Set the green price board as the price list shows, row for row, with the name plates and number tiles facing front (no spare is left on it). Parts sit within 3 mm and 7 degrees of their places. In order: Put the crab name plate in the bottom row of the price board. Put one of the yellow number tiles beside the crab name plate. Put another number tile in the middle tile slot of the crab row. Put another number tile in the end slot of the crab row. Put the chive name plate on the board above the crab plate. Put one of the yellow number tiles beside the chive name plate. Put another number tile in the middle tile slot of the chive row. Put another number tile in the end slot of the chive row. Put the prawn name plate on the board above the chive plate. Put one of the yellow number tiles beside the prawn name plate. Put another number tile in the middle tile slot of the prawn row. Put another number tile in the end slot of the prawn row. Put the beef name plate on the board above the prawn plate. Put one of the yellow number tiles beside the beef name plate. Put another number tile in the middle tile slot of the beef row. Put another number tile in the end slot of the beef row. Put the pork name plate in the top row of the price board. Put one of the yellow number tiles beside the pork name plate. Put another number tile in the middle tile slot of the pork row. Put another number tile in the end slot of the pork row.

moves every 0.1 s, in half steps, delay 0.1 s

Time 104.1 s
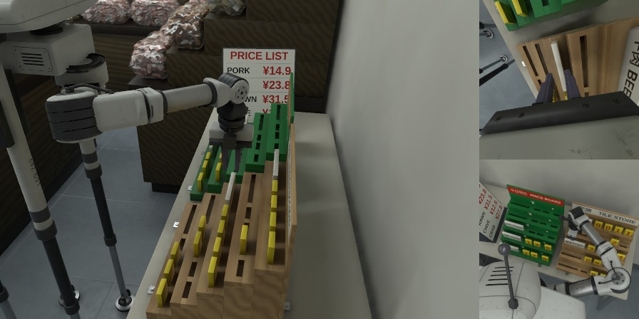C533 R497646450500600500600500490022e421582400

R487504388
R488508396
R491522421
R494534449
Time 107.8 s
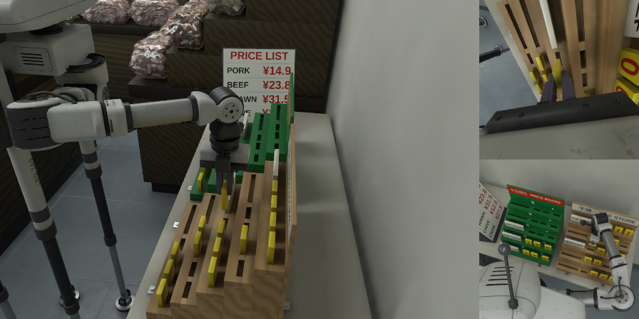C533 R495643426500600500600500490011e409583396

hold
hold
hold
R504498524
R506494551
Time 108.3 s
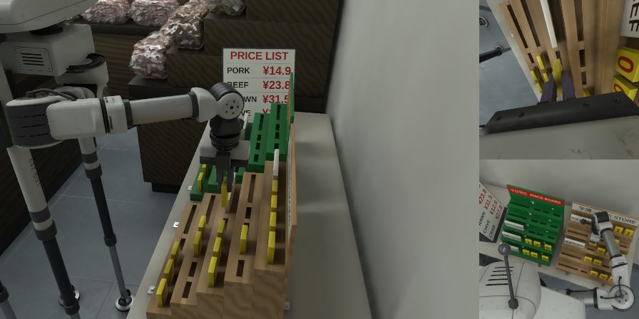C533 R495641426500600500600500490011e409582397

R509492582
R510496600
R513498612
R513500615
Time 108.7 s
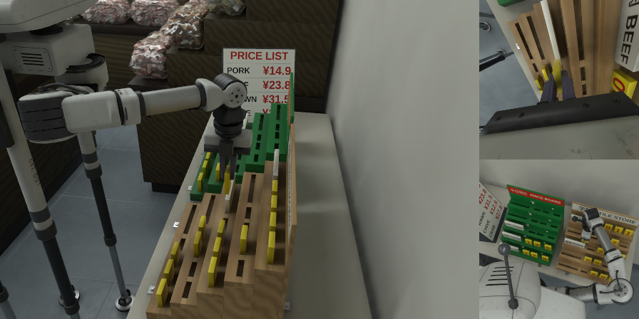C533 R496640441500600499600500490011e416580399

R513500618
R512502617
R512502617
R512502617e585520537
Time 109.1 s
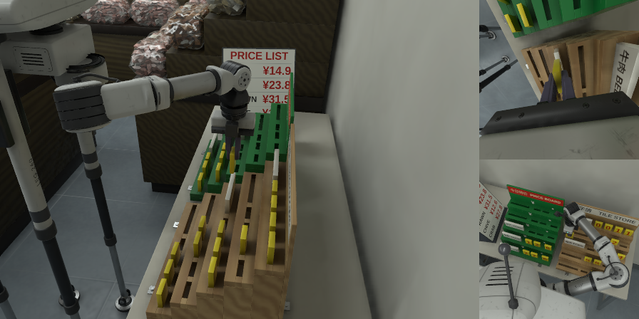C533 R499640464500600499600500490011e431577405

R512500617503500500500e589530543
R513502615e584514554
R513500615
R512500617
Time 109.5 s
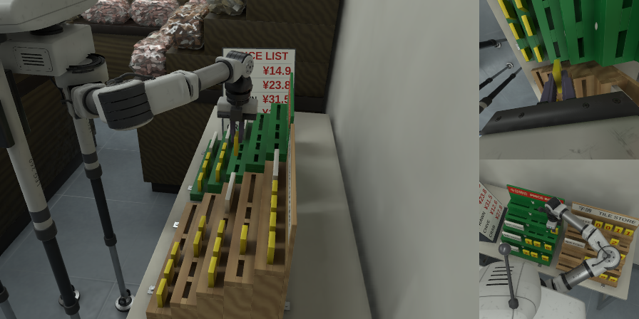C533 R501641491500600500600500490011e452579418

R512502617
R511510614
R513528602
R511546586
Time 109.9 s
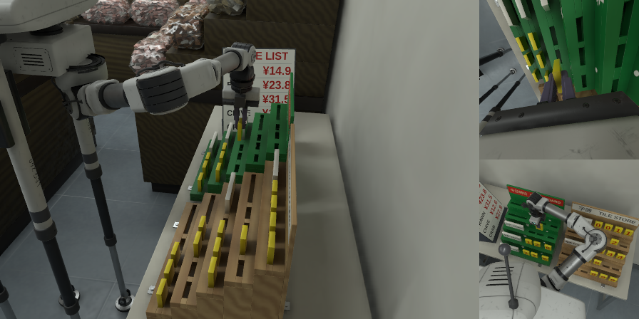C533 R503642511500600500600500490011e464578430

R507560552
R502562520
R500550500
R498534499
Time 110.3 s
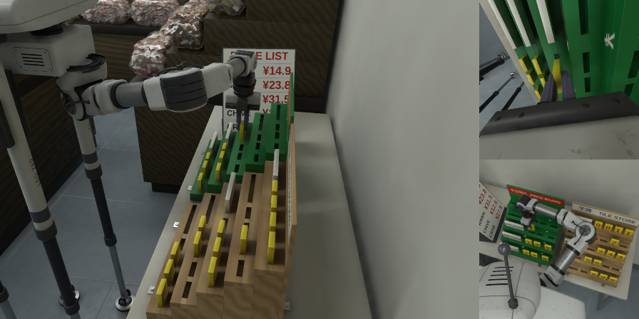C533 R505654523500600500600500490011e472584440

R500518500
R500508500
hold
hold
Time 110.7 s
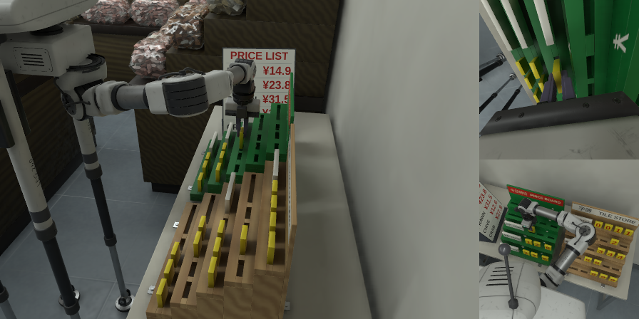C533 R505657523500600500600500490011e472585440

hold
R500504503
R500508503
R500516503
R500520500
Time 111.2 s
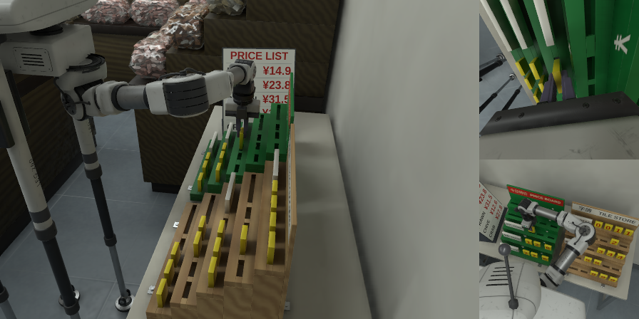C533 R505658524500600500600500490011e473586440

R500524500
R500524500
R500516500
hold
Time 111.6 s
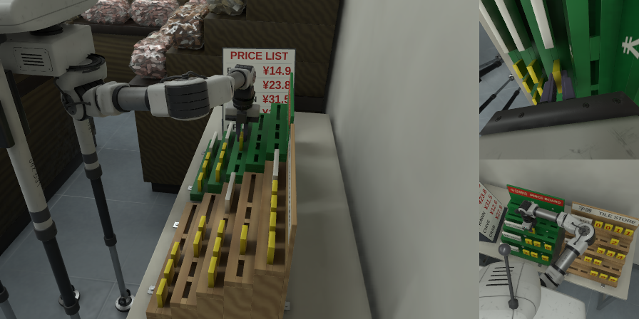C533 R505663524500600500600500490011e473587440

hold
R500500500500500500511
hold
hold
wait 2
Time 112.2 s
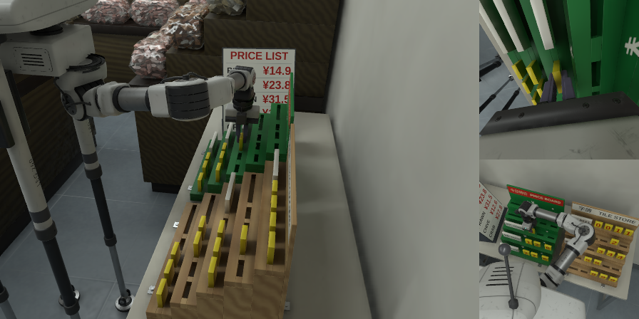C533 R505663524500600500600500490022e473588440

hold
R500488500
R500464500
R502438488
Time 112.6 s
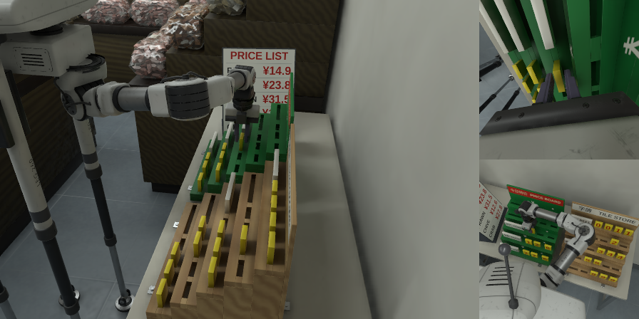C533 R505660524500600500600500490022e473586440

R502422468
R503426438
R506444413
R509464395
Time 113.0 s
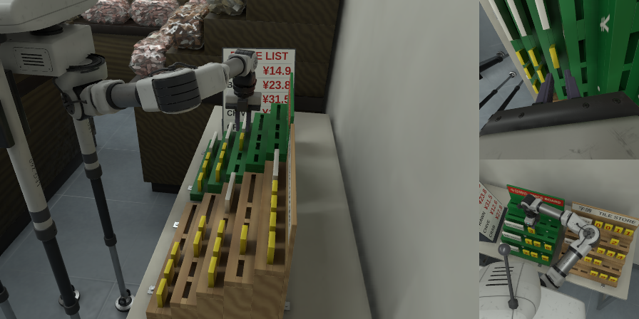C533 R506646513500600500600500490022e465580432

R509476389
R509480387
R509482387
R510482388
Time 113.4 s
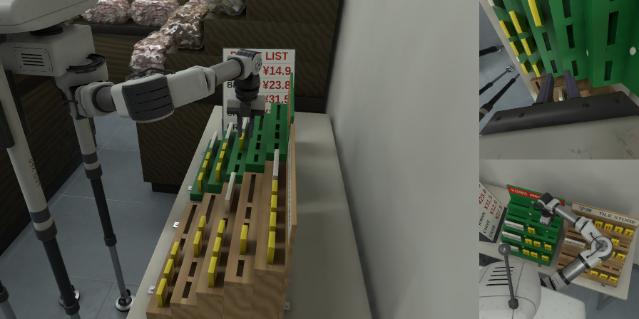C533 R507642493500600500600500490022e456579421

R510482388
R509482389
R509482387
R509482387
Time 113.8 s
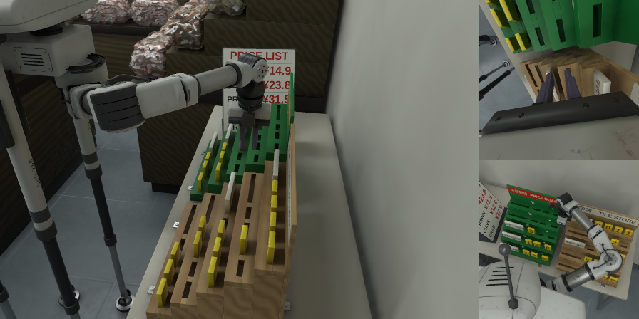C533 R510638467500600501600500490022e440580409

R510482388
R509482389
R510482388
R509482387
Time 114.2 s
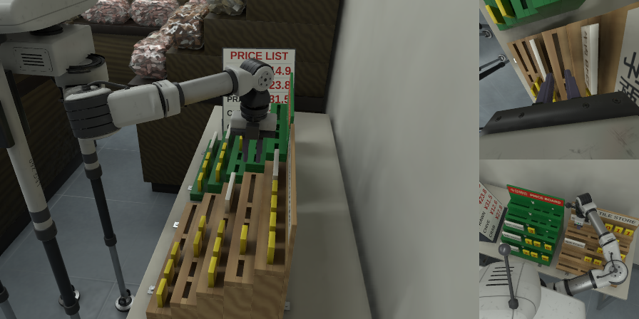C533 R512634444500600501600500490022e431581403

R509482387
R509482387
R510482388
R509482389
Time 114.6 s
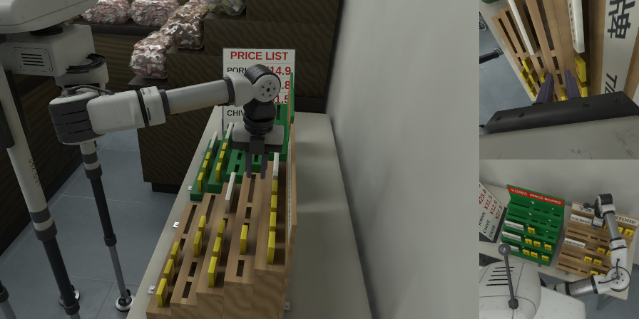C533 R514630421500600501600500490022e426582401

R509480389
R509480387
R510482388
R510486391498500499500
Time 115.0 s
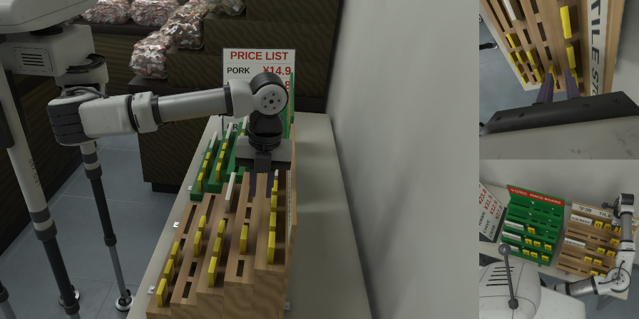C533 R516627398500600501600501490022e426582401

R512488395
R516500413
R520520439
R519532467
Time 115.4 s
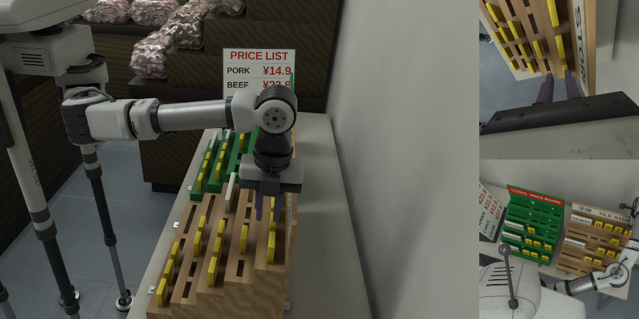C533 R518626381500600501600500490022e431583403

R513532487
R507522498
R503510500498500499500
hold
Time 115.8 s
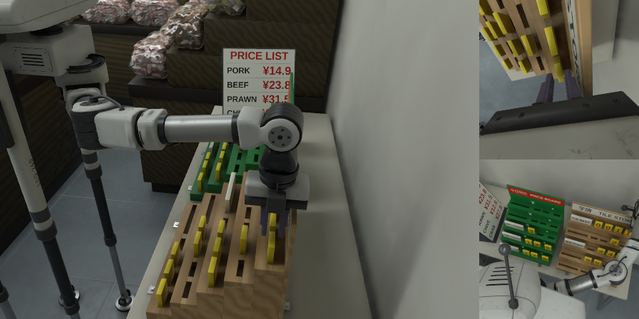C533 R520632378500600501600500490022e434586404

R500500500
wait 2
R500508497
R500516497
R500522497
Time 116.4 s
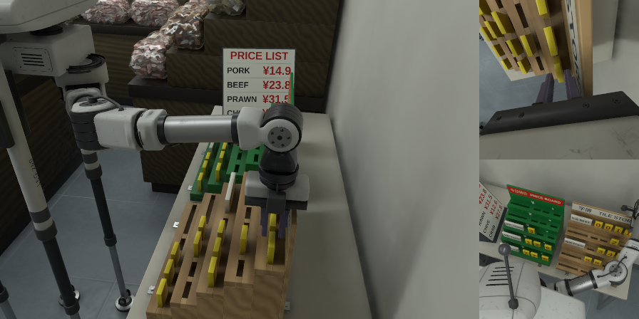C533 R520633378500600500600500490022e434587403

R498522499
R498516499
hold
hold
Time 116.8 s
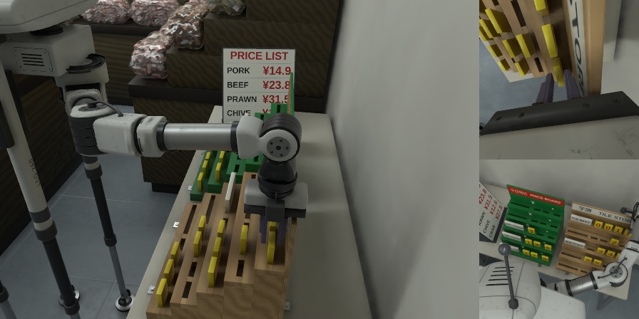C533 R520637378500600500600500490022e433589403

R500500500500500500478
hold
hold
hold
hold
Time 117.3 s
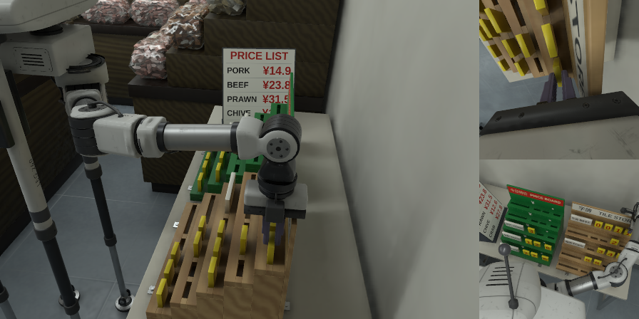C533 R520637378500600500600500490011e433589403

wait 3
R500486500
R502470501
R500450503
R499436502
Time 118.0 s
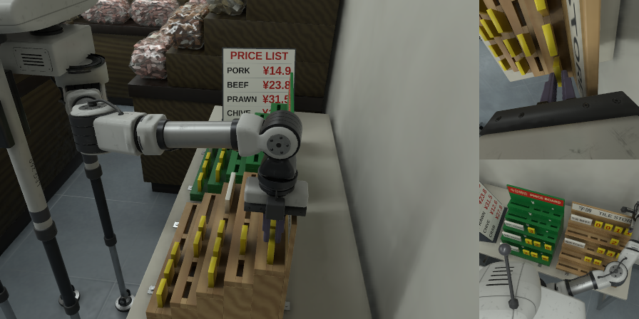C533 R520634378500600500600500490011e434587403

R499426502
R500426503
R500442503
R500460500
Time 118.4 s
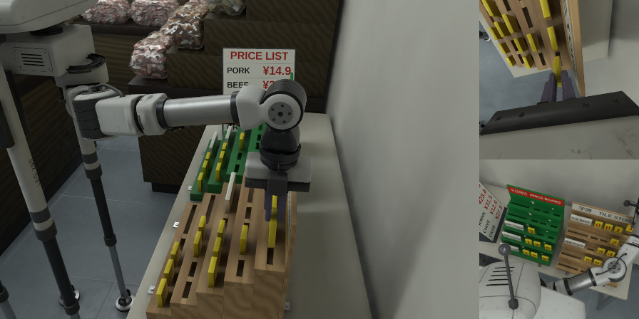C533 R520620378500600500600500490011e436581406

R500480500
hold
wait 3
R500502497
hold
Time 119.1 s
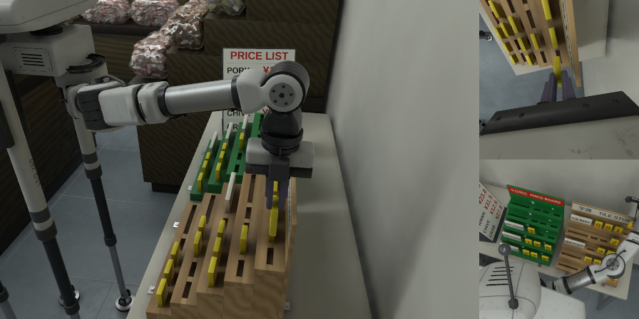C533 R520615378500600500600500490011e438578408

hold
hold
R497500523
R493504551
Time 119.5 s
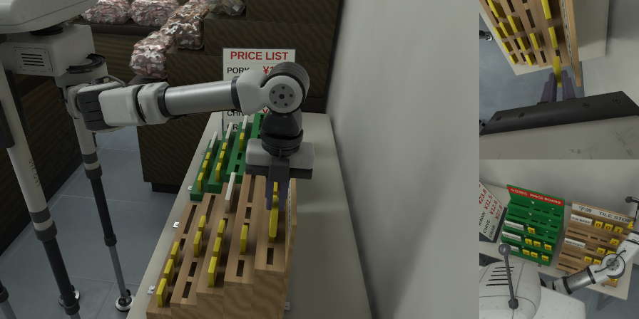C533 R520615378500600500600500490011e437578407

R489508581
R489512601
R487516612
R485520616
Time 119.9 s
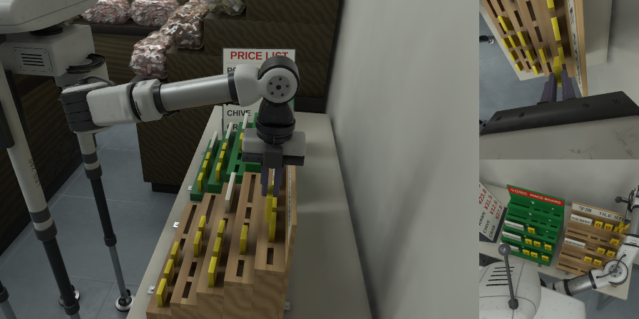C533 R518617395500600499600500490011e429578404

R485522616502500501500
R486522617
R486522617
R486522617
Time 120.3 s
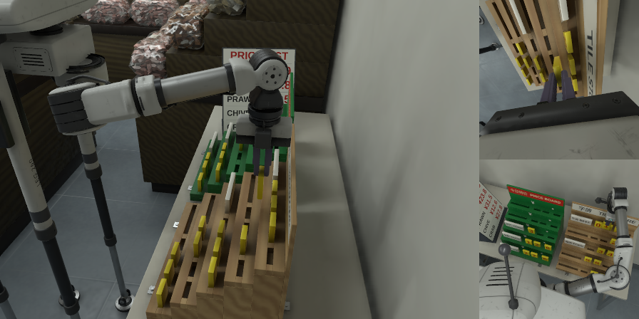C533 R515621419500600499600500490011e427578403

R486520617
R486520617
R486520614
R486520614
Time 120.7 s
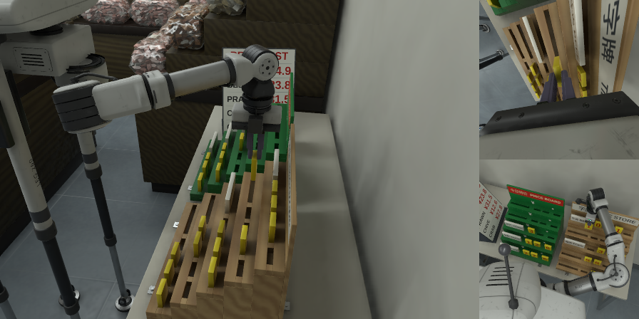C533 R512624439500600499600500490011e429577404

R486520614
R486520617
R486520617
R485522616
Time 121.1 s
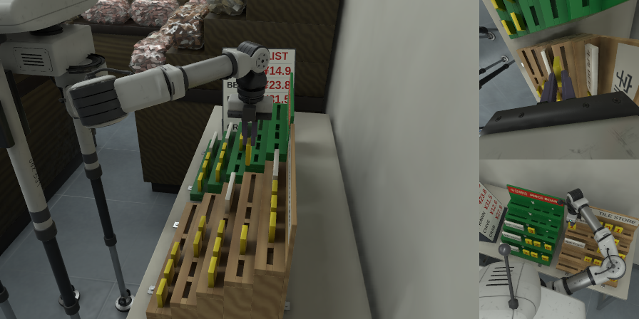C533 R509629463500600499600500490011e437576408

R486522614502500501500e563520533
R486522614e568524539
R486524614e566518545
R486530611
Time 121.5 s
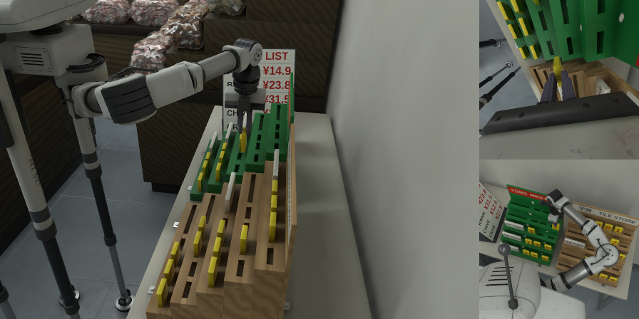C533 R506633486500600500600500490011e449578416

R489544601
R491558582
R494566549
R498566519
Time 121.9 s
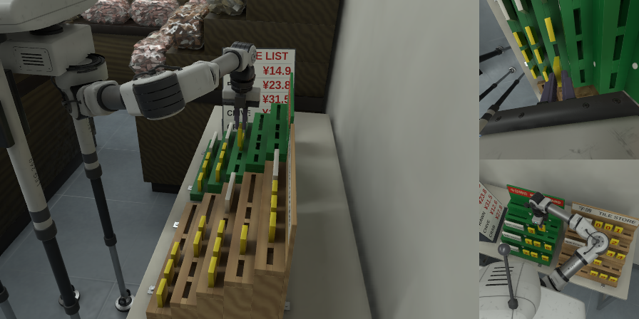C533 R503642507500600499600500490011e461580427

R499552502
R501536498
R501518498
hold
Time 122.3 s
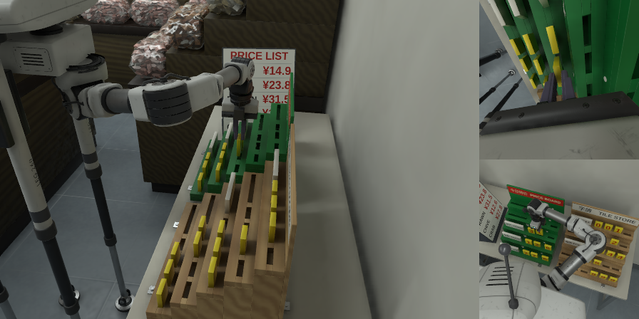C533 R503652509500600500600500490011e464585428

hold
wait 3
R502502501
R504506501
R504514501
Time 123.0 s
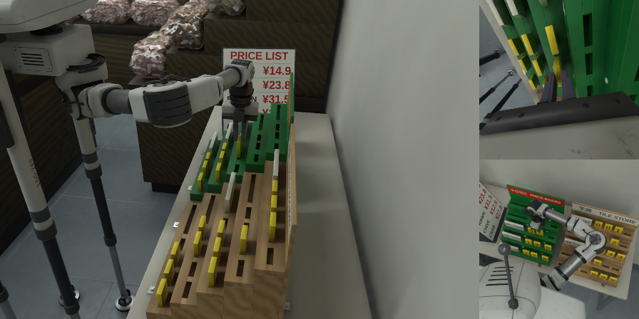C533 R503654509500600500600500490011e464585428

R502520501
R500524500
R498522499
R498514499
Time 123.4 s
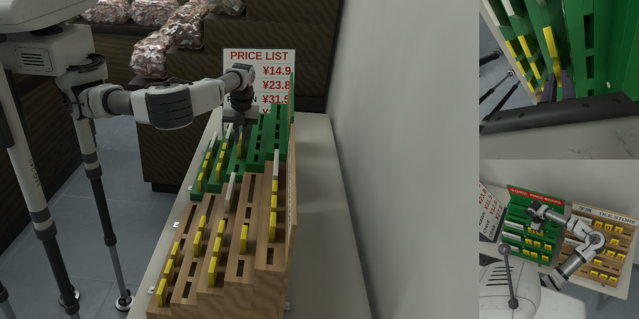C533 R503658509500600500600500490011e465588428

hold
hold
R500502500500500500511
hold
hold
